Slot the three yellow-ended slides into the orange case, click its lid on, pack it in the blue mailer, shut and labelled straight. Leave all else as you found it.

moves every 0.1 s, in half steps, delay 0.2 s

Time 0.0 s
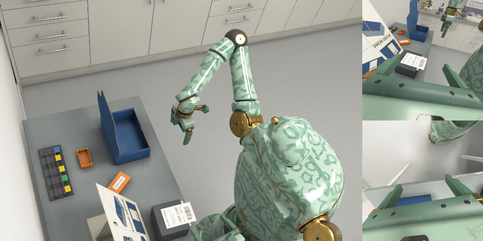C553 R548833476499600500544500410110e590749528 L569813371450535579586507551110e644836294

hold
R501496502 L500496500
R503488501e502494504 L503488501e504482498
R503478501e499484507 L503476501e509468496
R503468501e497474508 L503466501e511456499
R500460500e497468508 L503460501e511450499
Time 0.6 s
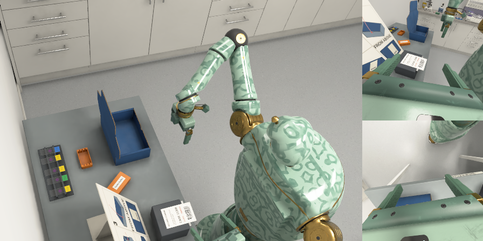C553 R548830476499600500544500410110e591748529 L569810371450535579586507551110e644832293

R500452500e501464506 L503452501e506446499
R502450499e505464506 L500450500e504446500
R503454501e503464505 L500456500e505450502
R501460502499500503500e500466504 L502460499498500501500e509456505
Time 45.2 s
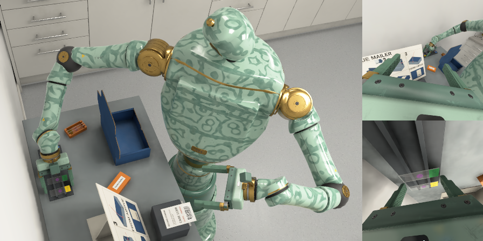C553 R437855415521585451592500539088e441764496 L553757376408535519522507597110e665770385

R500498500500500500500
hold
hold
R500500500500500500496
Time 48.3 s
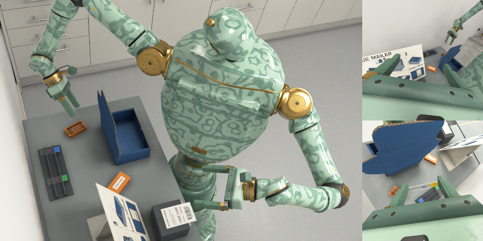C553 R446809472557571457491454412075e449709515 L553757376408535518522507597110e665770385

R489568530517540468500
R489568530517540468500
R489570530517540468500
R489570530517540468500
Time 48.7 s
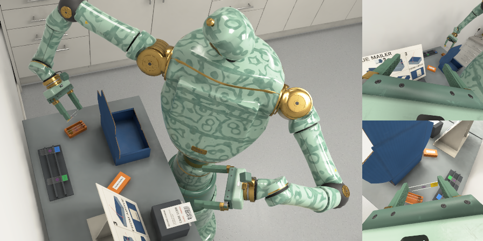C553 R443822478559563449459469414075e444720513 L553757376408535518522507597110e665770385

R489570530517540468500
R487568527516538470500
R493560519512524481500
R499548508505510493500
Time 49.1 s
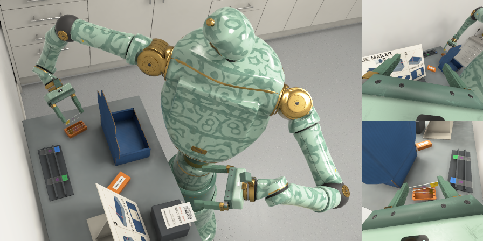C553 R440839485557553437428496431075e440745508 L553757376408535518522507597110e665770385

R501526503
R500508500
hold
hold
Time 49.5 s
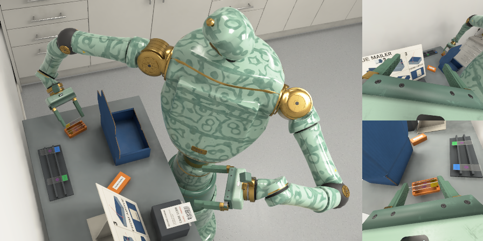C553 R440845486555553436424500434075e441752507 L553757376408535518522507597110e665770385

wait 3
R503508497501500498500
R504514495
R503510497
hold
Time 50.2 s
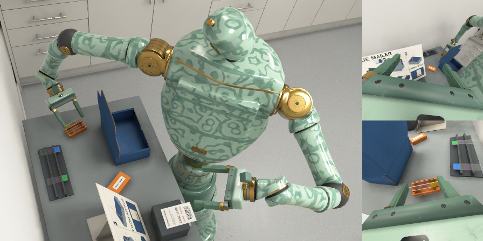C553 R440847485556553436425501434075e441754506 L553757376408535519522507597110e665770385

hold
R500500500
hold
R500504500
R500508500
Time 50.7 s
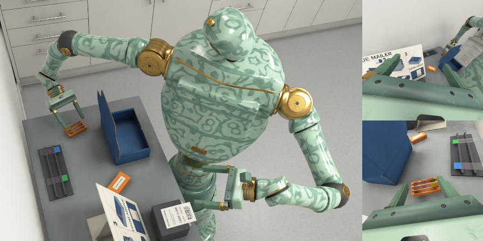C553 R440847485556553436425501434075e441755506 L553757376408535519522507597110e665770385

R502510501
R500510500
R500508500
R500508500
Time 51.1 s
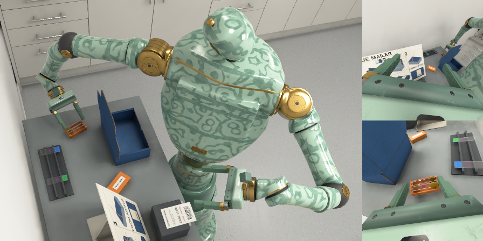C553 R440849485556553436425501434075e442757506 L553757376408535519522507597110e665770385

R499510502
R502510501
R502510501
R500508500
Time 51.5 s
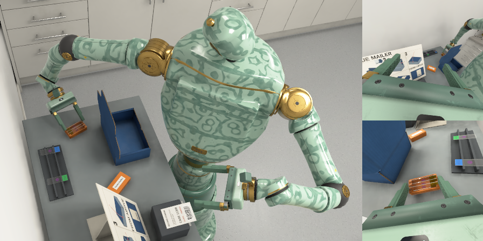C553 R440851485556553436425501434075e442759505 L553757376408535519522507597110e665770385

R500498500
hold
hold
hold
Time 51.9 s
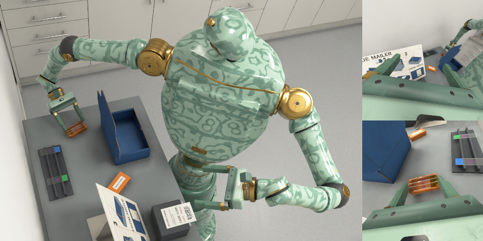C553 R440852485556553436424501434075e442759505 L553757376408535519522507597110e665770385

hold
hold
R499500502500500500516
hold
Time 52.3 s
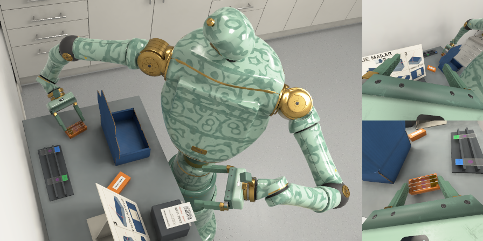C553 R440851485556553436425501434075e442759505 L553757376408535519522507597110e665770385

hold
hold
hold
hold
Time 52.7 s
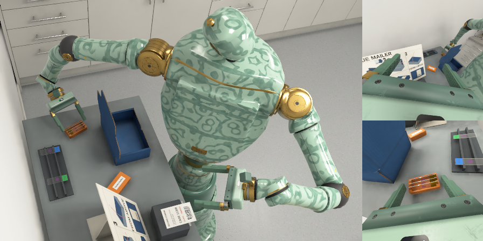C553 R440852485556553436425501434091e442760505 L553757376408535519522507597110e665770385

R501470498
R501438498499498502500
R503412497491484513500
R505396491478470524500
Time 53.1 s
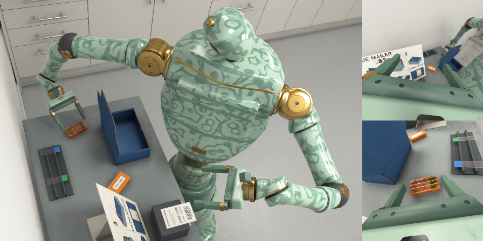C553 R440845485556553436425500434091e441752507 L553757376408535519522507597110e665770385

R506386490471460530500
R507382488469456535500
R507380488469454537500
R507380488467452535500e537396525
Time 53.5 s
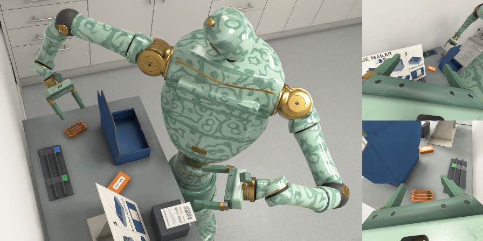C553 R442822483560555442448472419091e442727511 L553757376408535519522507597110e665770385

R508382486467452535500e544406525
R511392483467454535500e546418524
R516418474463454531500
R523446464458454525500
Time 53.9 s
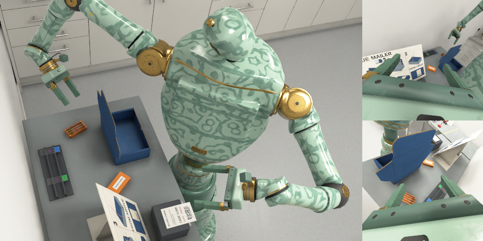C553 R443798480563560450488444418091e451706516 L553757376408535519522507597110e665770385

R527470457456454520500
R531482454457454518500
R531488452457454518500
R534488451455454517500
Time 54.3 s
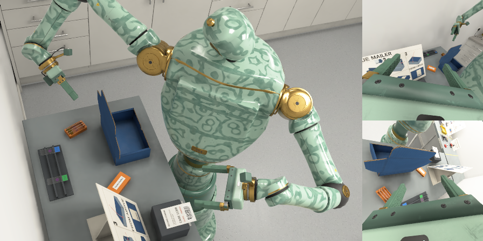C553 R449790471569556455525423441091e453705519 L553757376408535519522507597110e665770385

R534488451457456518500
R532490450457456518500
R531490452456456520500e488532504
R531492452457456518500
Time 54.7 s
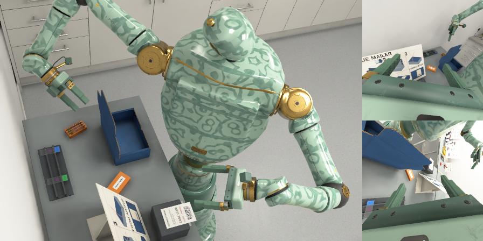C553 R456787460576553462550415482091e451710520 L553757376408535519522507597110e665770385

R533492453457456518500
R533492453457456518500
R531490452457456518500
R531492454457456518500
